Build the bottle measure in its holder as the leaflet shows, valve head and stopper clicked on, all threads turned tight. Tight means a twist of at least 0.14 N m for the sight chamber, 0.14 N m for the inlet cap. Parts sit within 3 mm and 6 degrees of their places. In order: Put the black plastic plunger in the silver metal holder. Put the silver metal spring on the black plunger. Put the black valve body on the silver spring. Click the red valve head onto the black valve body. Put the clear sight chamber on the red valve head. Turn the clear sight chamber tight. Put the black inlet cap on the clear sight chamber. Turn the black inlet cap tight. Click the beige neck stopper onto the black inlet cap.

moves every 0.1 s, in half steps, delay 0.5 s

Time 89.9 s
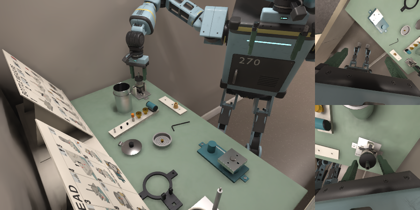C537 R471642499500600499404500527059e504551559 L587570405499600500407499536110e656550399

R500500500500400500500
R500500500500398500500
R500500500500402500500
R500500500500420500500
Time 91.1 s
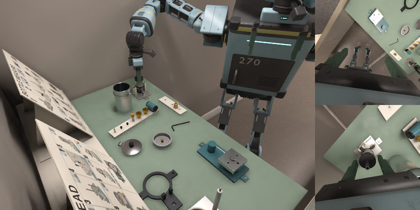C537 R471642499499600500517500402059e504558562 L587570405499600500407499536110e656550399

R500500500500536500500
R500500500500564500500
R500500500500586500500
R500500500500596500500
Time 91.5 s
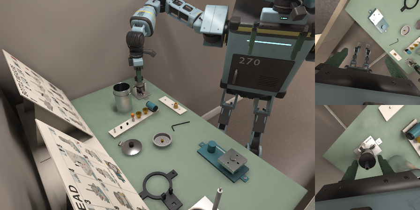C537 R472642499499600500517500402057e504558562 L587570405499600500407499536110e656550399

R500500500500602500500
R500500500500602500500
R500500500500602500500e500492496
R501500502500604500500
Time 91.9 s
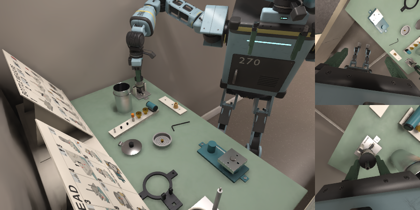C537 R472642499500600500491500400047e504557562 L587570405499600500407499536110e656550399

R501502502500604500500
R500500500502602499500
R500500500502604499500
R500500500500602500500
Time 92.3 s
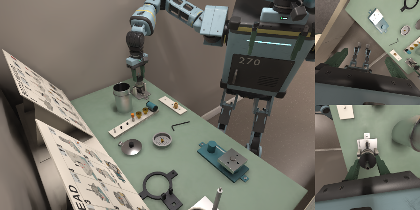C537 R471642499499600499425499433047e504554560 L587570405499600500407499536110e656550399

R501500502500602500500
R501500502500604500500
R501500502499604498500
R500500500499602498500
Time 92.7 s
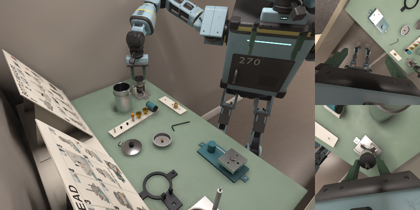C537 R471642499499600499400499506047e504551559 L587570405499600500407499536110e656550399

R500500500502604499500
R500500500502602499500
R501500502500602500500
R501500502500602500500
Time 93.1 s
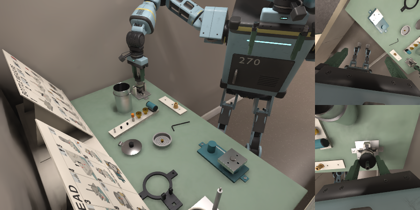C537 R471642499499600499434500575047e505547556 L587570405499600500407499536110e656550399

R500500500500600500500
R500500500500602500500
R500500500500602500500
R500500500500602500500
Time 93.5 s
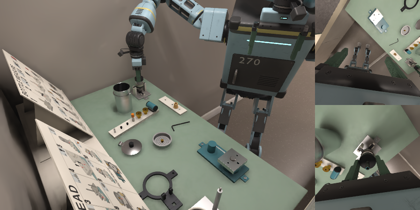C537 R471642499499600500506500600047e505543552 L587570405499600500407499536110e656550399

R500500500500604500500e508470458
R500500500500600500500
R500500500500580500500
R500500500501556502500
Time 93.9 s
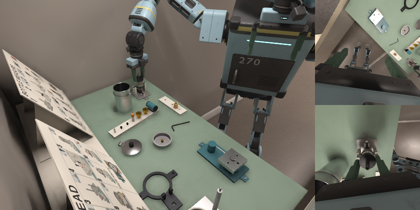C537 R471643499499600500574501567047e506538547 L587570405499600500407499536110e656550399

R500500500500530500500
hold
hold
R500500500500496500512
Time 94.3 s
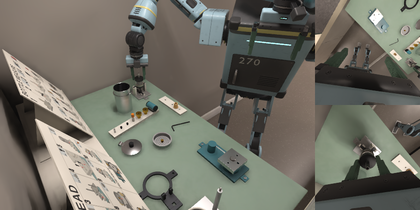C537 R471643499500600499600500496047e507532539 L587570405499600500407499536110e656550399

R500500500501488502500
R500500500501464502500
R500500500500436500500
R501500502499414498500
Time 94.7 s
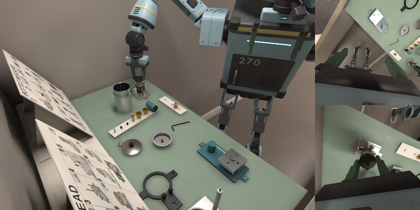C537 R471643499500600500595500470047e508530535 L587570405499600500407499536110e656550399

R498500501500402500500
R500502500500398500500
R500502500500396500500
R500500500500396500500
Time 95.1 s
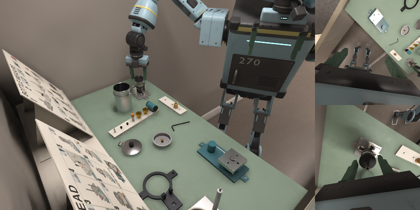C537 R471643499499600500598501483059e508531537 L587570405499600500407499536110e656550399

R500500500500396500500e496522522
R500500500500396500500
R500500500500398500500
R501500497500396500500
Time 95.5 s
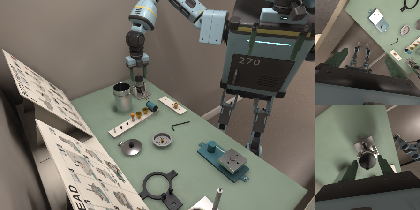C537 R471643499499600499586501551059e506537546 L587570405499600500407499536110e656550399

R499500498500398500500
R500500500500398500500
R500500500500398500500
R500500500500396500500
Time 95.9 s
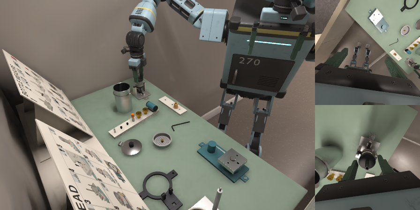C537 R471643499499600499524501597059e505542552 L587570405499600500407499536110e656550399

R500500500502396499500
R500500500500396500500
R500500500500396500500
R500500500500398500500
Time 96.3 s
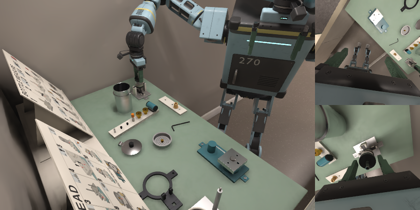C537 R471643499499600499448501586059e505548556 L587570405499600500407499536110e656550399

R500502500500398500500
R500500500500396500500
R500500500500396500500
R500500500500396500500
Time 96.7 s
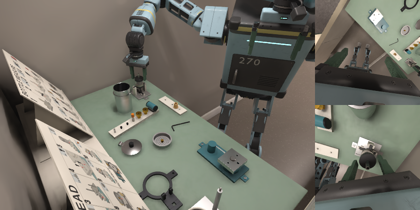C537 R471643499500600499403500523059e504551559 L587570405499600500407499536110e656550399

R499500498500396500500
R500500500500396500500
R500500500500400500500
R500500500500418500500
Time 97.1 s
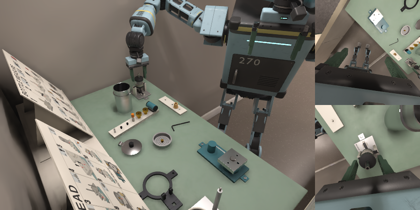C537 R471643499500600499414499448059e504554560 L587570405499600500407499536110e656550399

R500500500500442500500
R500500500500470500500
hold
hold
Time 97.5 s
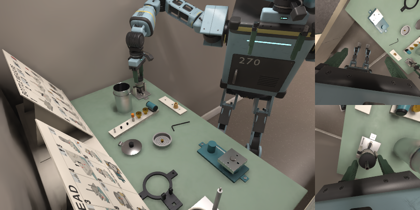C537 R471643499500600500476500403059e504557562 L587570405499600500407499536110e656550399

R500500500500504500479
R500500500500510500500
R500500500500536500500
R500500500500562500500
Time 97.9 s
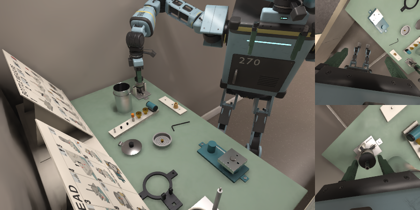C537 R471643499499600500522500402059e504558562 L587570405499600500407499536110e656550399

R500500500500582500500
R500500500500596500500e500498500
R500500500500600500500
R500500500500602500500
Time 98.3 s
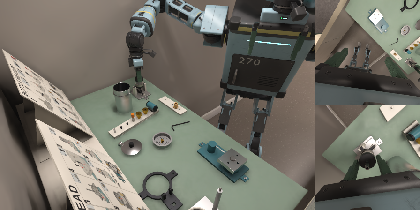C537 R471643499499600500519500402047e504558562 L587570405499600500407499536110e656550399

R500500500500602500500
R500500500500600500500
R500500500500600500500
R500500500500602500500
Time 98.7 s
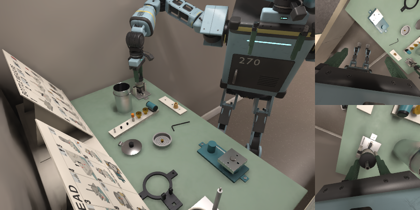C537 R471643499500600500462500408047e504556562 L587570405499600500407499536110e656550399

R500500500500600500500
R500500500500602500500
R500500500500600500500
R500500500500600500500
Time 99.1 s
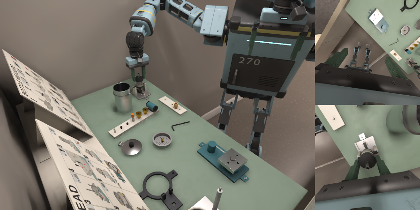C537 R471643499500600499408499461047e504554560 L587570405499600500407499536110e656550399

R500500500500602500500
R501500502502600499500
R501500502502602499500
R500500500500602500500
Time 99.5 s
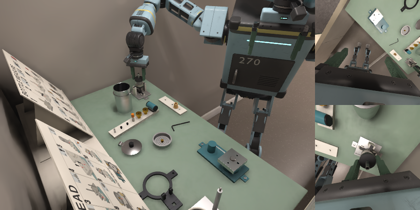C537 R471643499499600499407500536047e504551558 L587570405499600500407499536110e656550399

R500500500500602500500
R501500502500602500500
R501500502500600500500
R500500500500598500500
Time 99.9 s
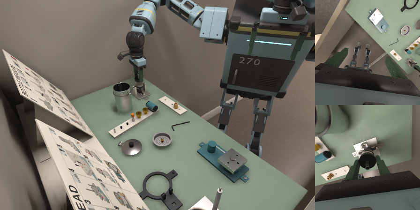C537 R471643499499600499457500590047e505547555 L587570405499600500407499536110e656550399

R500500500500584500500
R500500500500570500500
R500500500500550500500
R500500500500532500500
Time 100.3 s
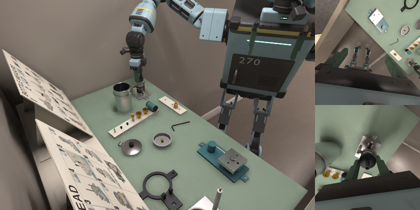C537 R471643499499600499532501595047e505542552 L587570405499600500407499536110e656550399

R500500500500518500500
hold
hold
R500500500500500500517
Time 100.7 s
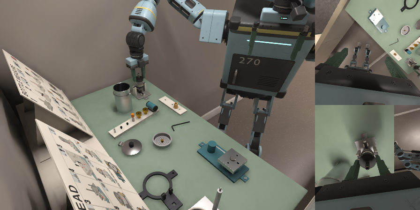C537 R471643499499600499582501557047e506538547 L587570405499600500407499536110e656550399

hold
hold
hold
hold
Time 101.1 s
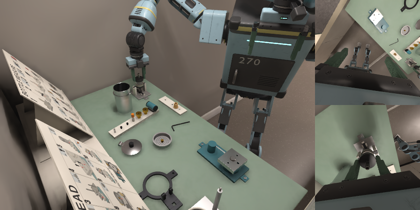C537 R471643499499600499590501544047e506537546 L587570405499600500407499536110e656550399

hold
R500476500
R500450500500500500474
R504434498
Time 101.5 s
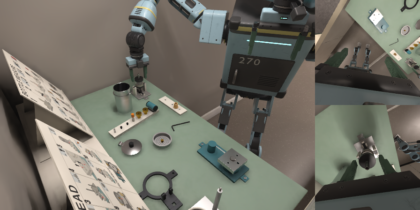C537 R471643499499600499590501544064e506537546 L587570405499600500407499536110e656550399

R512436492500498500500
R532458475502490499500
R555486459502482499500e502502504
R569512447500474500500e487512497
R576528441500468500500
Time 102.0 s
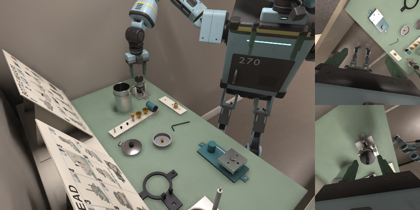C537 R472636499499600499590501544050e509535547 L587570405499600500407499536110e656550399

R577538440500466500500
R577542440499464498500
R577540440499464498500
R576540441500464500500
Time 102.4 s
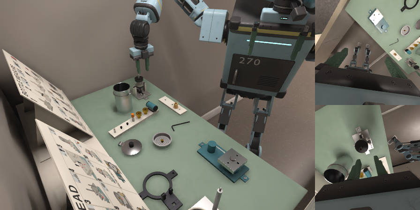C537 R481629492499600500585501552038e513531549 L587570405499600500407499536110e656550399

R575540444498464501500e463524427
R569536447497464499500e470522423
R558530455499466498500
R545524464500472500500
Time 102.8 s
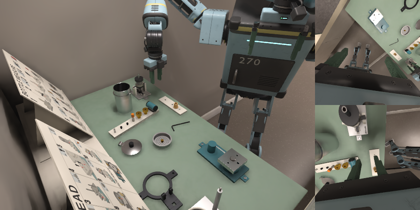C537 R498637479499600500568500573038e506534541 L587570405499600500407499536110e656550399

R534518474500480500500
R522512482499488498500
R511506490497494499500
hold
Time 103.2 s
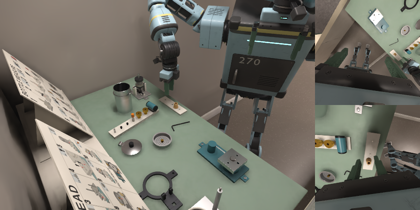C537 R513646467499600500546501589038e498539525 L587570405499600500407499536110e656550399

hold
hold
R501516502
R500530504
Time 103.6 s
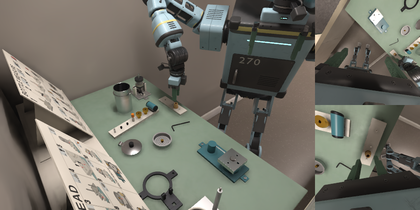C537 R520649462499600500533500594038e496541514 L587570405499600500407499536110e656550399

R499534503
R499534503
R501534502
R500532500
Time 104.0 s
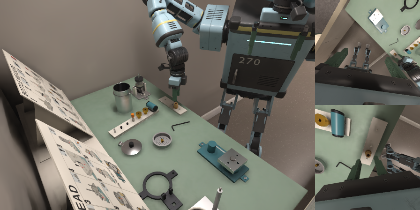C537 R520650462499600499533501594038e496542513 L587570405499600500407499536110e656550399

R500524500
R500516500
R500508500
R500504500
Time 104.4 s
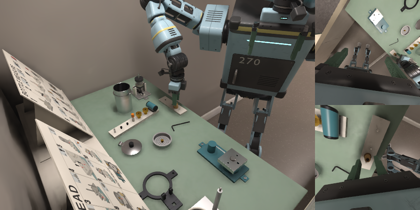C537 R520657463500600499533501594038e494545509 L587570405499600500407499536110e656550399

hold
hold
R500500500500500500471
hold
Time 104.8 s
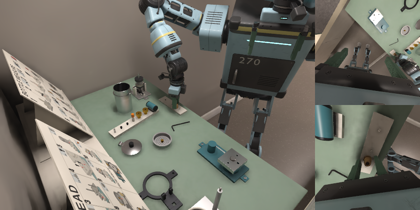C537 R520662463500600499533501594038e493549506 L587570405499600500407499536110e656550399

hold
hold
hold
hold
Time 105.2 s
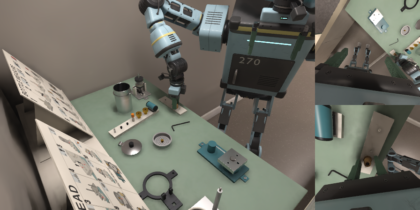C537 R520662463500600499533501594038e492549506 L587570405499600500407499536110e656550399

R500478500
R498452501e517464525
R490432507e521454550
R476424519
R458428532502500499500
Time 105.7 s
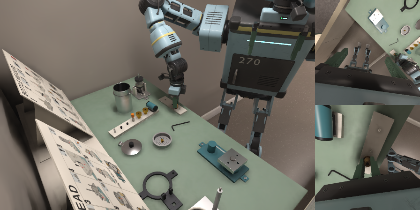C537 R520662463500600499533501594017e492549506 L587570405499600500407499536110e656550399

R444440544
R433448550
R428456552
R427460555
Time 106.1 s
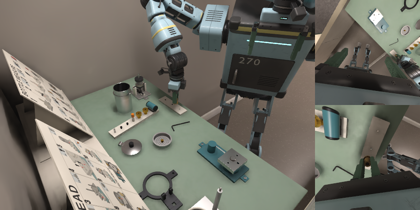C537 R519653463499600499533501594017e495543512 L587570405499600500407499536110e656550399

R425460556
R423464557
R423468557
R424474554
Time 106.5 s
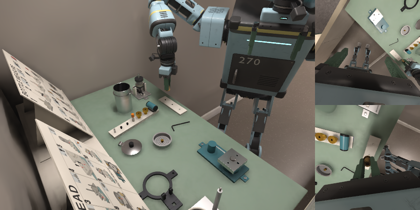C537 R508639472500600499533501594017e501538534 L587570405499600500407499536110e656550399

R430482551
R441494543
R453504535
R467508523502498499500
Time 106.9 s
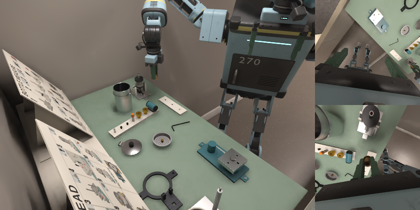C537 R491630484500600499533501594017e508536548 L587570405499600500407499536110e656550399

R479508515
hold
hold
hold
